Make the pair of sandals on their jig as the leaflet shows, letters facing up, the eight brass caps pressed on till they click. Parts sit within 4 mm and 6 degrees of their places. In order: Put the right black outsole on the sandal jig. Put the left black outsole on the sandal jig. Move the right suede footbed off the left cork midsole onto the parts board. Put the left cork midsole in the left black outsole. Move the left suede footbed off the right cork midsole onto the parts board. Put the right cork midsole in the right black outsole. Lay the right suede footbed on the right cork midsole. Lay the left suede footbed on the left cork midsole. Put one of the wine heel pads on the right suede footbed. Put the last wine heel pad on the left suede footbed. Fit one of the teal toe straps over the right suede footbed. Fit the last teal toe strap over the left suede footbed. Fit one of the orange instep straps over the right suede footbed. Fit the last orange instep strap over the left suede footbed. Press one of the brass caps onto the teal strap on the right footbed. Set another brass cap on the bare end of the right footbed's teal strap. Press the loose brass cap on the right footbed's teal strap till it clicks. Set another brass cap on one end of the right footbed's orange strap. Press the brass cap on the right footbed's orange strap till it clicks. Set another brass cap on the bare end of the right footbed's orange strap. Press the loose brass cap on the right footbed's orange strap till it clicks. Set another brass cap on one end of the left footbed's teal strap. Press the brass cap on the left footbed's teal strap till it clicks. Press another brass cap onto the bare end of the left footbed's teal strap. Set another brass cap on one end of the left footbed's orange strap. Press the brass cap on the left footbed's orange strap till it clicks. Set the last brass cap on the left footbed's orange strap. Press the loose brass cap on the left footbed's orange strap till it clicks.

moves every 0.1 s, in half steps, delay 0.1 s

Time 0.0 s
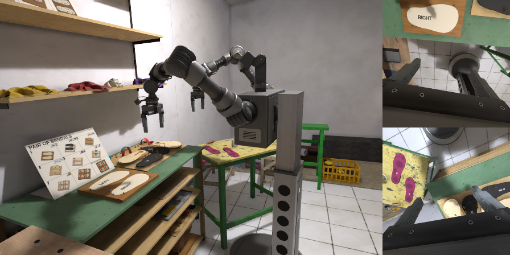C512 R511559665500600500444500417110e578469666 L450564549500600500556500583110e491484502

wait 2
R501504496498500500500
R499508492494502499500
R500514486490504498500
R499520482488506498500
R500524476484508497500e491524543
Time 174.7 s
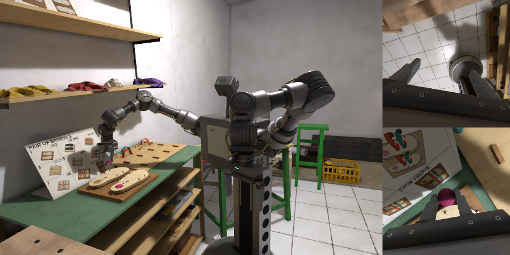C512 R369620593486598516575500566038e426532618 L535594416500600500441500581110e594514438

hold
B500500501
B500500510
B500500527
R501498496 L504500499 B500500545
R503498492 B500500557
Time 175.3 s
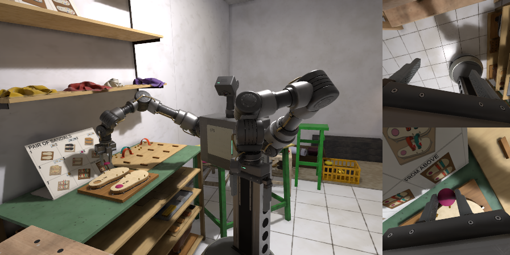C512 R367621580486598514570500571038e423532608 L546593415500600500436500576110e603514441

B500500561
B500500558
R500500502 L500498502 B500500546
R497500504 B500500531
R497500504498500500500
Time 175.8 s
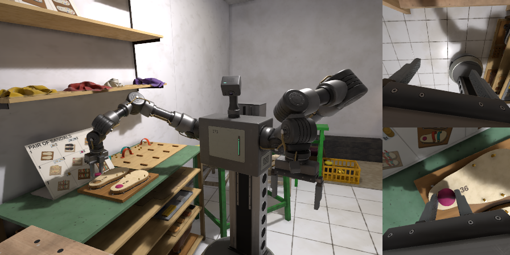C512 R370620542483598512556500583038e419532581 L576594414500600500422500563110e627514451

R497500506 L496500501
hold
hold
hold
hold
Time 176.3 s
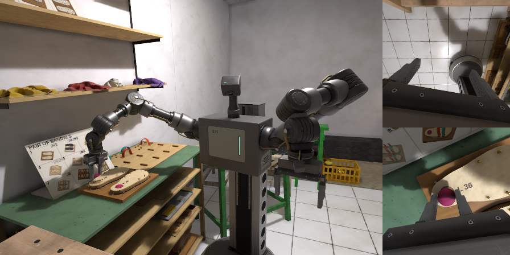C512 R370620543483598511556500583038e419532582 L576594415500600500422500563110e627514451

R502510498
R502520498
R502518498
hold
hold
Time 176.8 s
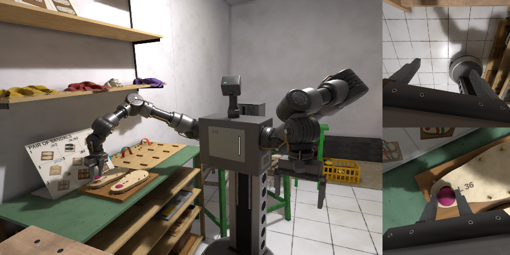C512 R370623542483598511556500583038e418534581 L576594415500600500422500563110e627514451

hold
hold
R500512500
R500522500
R500526500
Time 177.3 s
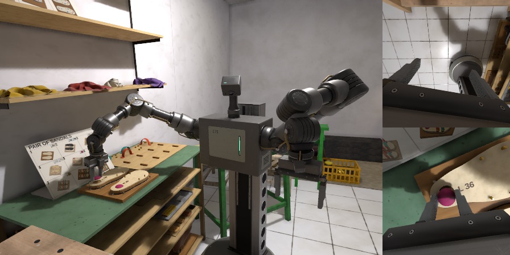C512 R370625542483598511556500583038e418535581 L576594415500600500422500563110e627514451

R500522500
R498514502
R495506503500498500512
hold
hold
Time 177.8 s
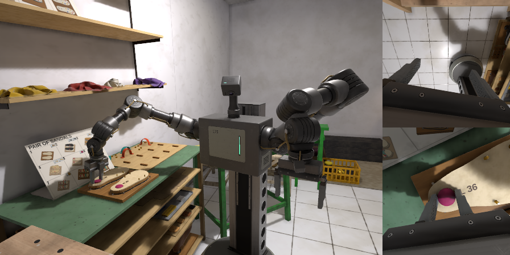C512 R370628543483598511555500583050e417536581 L576594415500600500422500563110e627514451

hold
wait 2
R500486502
R500474502500500500496
R500466500
R502470500
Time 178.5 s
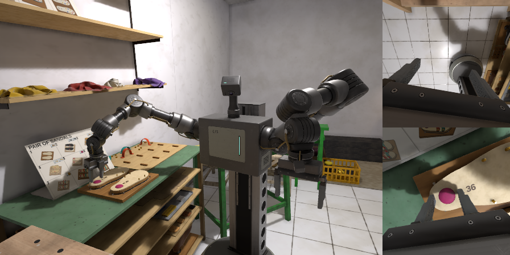C512 R370624543483598511555500584046e418534581 L576594415500600500422500563110e627514451

R500480500
hold
hold
hold
R502500500
hold
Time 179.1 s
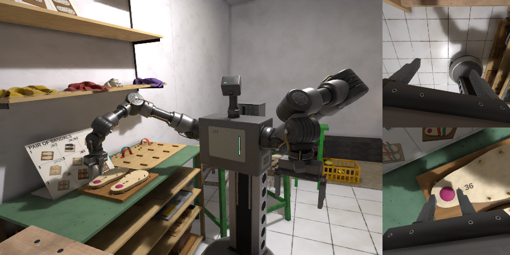C512 R370622543483598511555500583046e419533581 L576594415500600500422500563110e627514451

hold
hold
B500500499
B500500490
B500500475
R497500504 L498498502 B500500465
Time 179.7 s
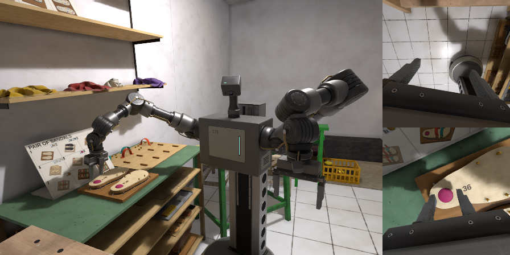C512 R369621548483598512558500582046e419533586 L571594414500600500424500565110e623514449

R497502506 B500500469
B500500484
R503498496
L507504495
hold
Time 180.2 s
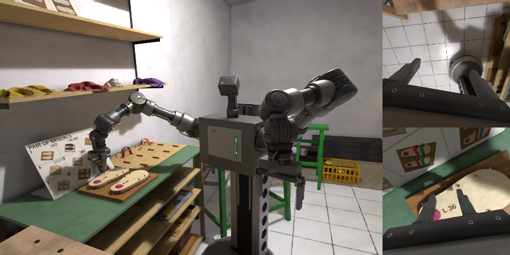C512 R368621560484598513562500578046e420533594 L562594414500600500428500570110e616514446

hold
hold
hold
hold
hold
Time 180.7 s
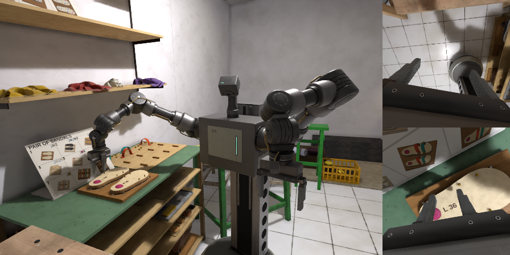C512 R368622560484598513562500578046e420533594 L562594414500600500428500570110e616514446

R516498523498504502500
R534498551495510503500
R549494580491514505500
R559492595491518507500
R558494610489520506500
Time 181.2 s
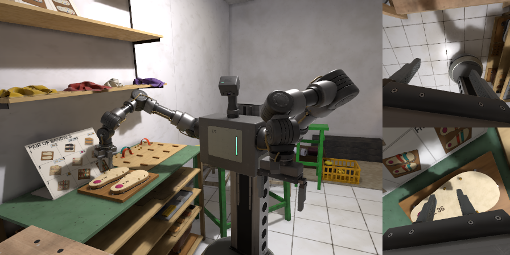C512 R376621573482598510569506572046e421530614 L562594414500600500428500570110e616514446

R547494616489520506500e531512651
R531494625489522506500e542512647
R517494627489522506500e550514634
R496494627487522504500e555516619
R476496626487520504500e553528607
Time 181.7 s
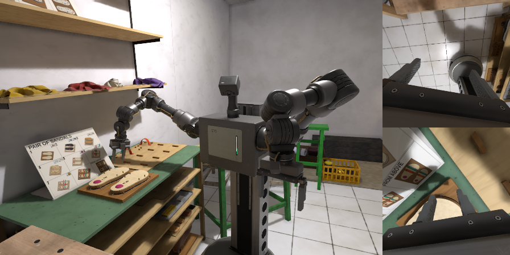C512 R383619603477597502580517558046e431534649 L562594414500600500428500570110e616514445

R455494622487520504500e542536586
R439494617489520504500
R424494611489522504500
R415494605487522504500
R413500595487520504500
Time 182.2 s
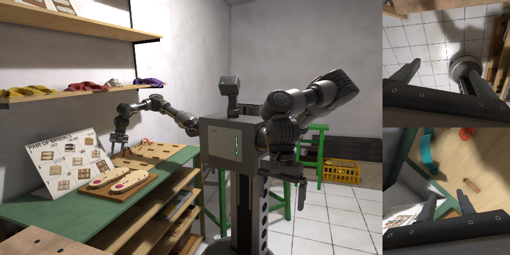C512 R368618630474597495588525541046e438543664 L562594414500600500428500570110e616514446

R417508583489518504500
R434522564493514503500
R452528542495510503500
R474522522498506502500
hold
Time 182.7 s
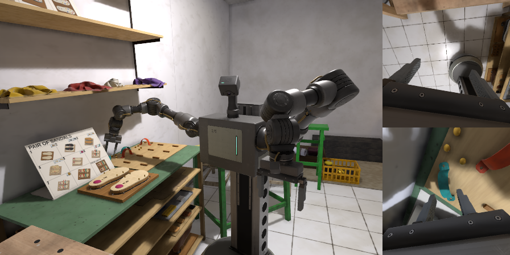C512 R354624643472596490591529530046e433549662 L562594414500600500428500570110e616514446

hold
hold
hold
R500500502
R500502502
R496514499
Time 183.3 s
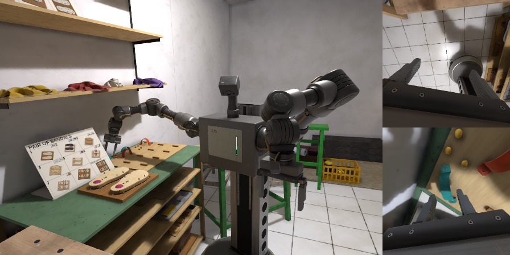C512 R354624643472596491591529529046e433549662 L562594414500600500428500570110e616514446

R490528496
R489536496
R489534496
hold
R498506498
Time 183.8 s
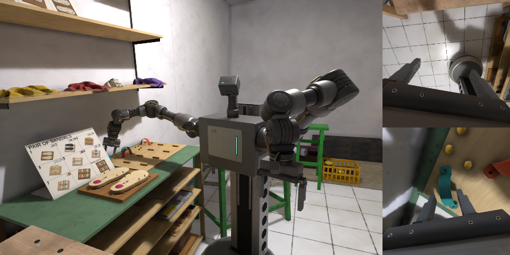C512 R351631643472596491591529529046e431552661 L562594414500600500428500570110e616514446

hold
R500500500500500500460
R500500500500500500460
R500500500500500500460
hold
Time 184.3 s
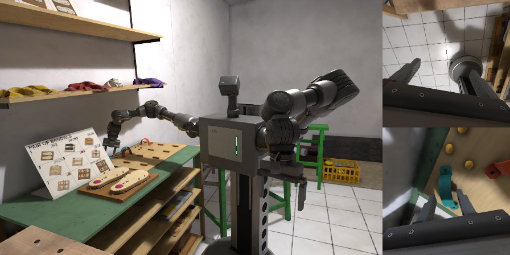C512 R351631642472596491591529529026e431552661 L562594414500600500428500570110e616514446

R500500500500500500468
R500500500
hold
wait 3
R500470500
R502438500
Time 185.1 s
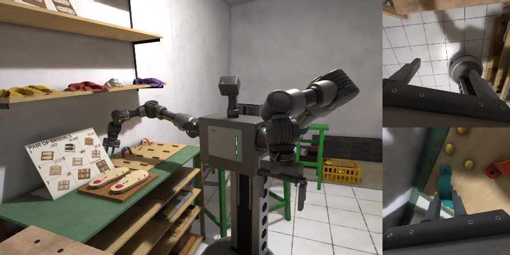C512 R351630642472596491591529529025e431552661 L562594414500600500428500570110e616514446

R505402497
R512390490500498500500
R538406466500488500500
R569442439500478500500
R593478421500472498500
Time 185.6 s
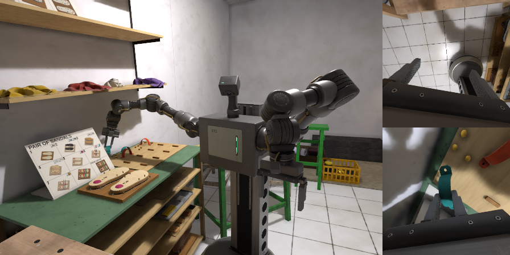C512 R356609638472596490589530534025e437539661 L562594414500600500428500570110e616514446

R598498413500472498500e543486536
R601512408498470498500e534486526
R600514402498470498500
R599514399498470498500
R595514397498470500500
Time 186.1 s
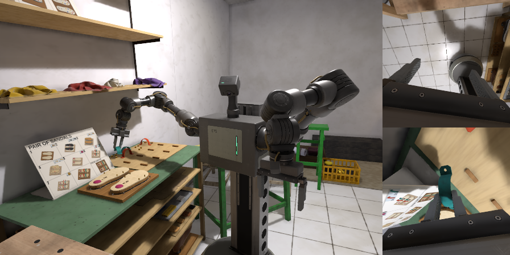C512 R380609616476596484579529554025e444537667 L562594414500600500428500570110e616514446

R589514394498470500500
R586514389498470498500
R582514388498470498500
R579514384498470498500
R575514381498470500500
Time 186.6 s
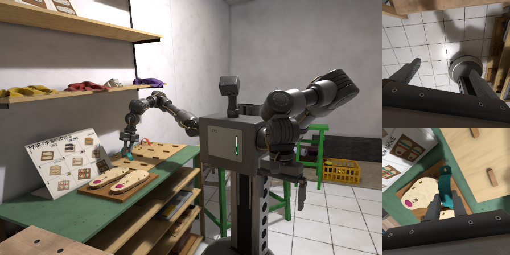C512 R401612591480596478563529572025e439534660 L562594414500600500428500570110e616514446

R572512378498470500500
R565512383498470500500
R558514390498472498500
R546522411498480498500e470482414
R532526434498486498500e473498434
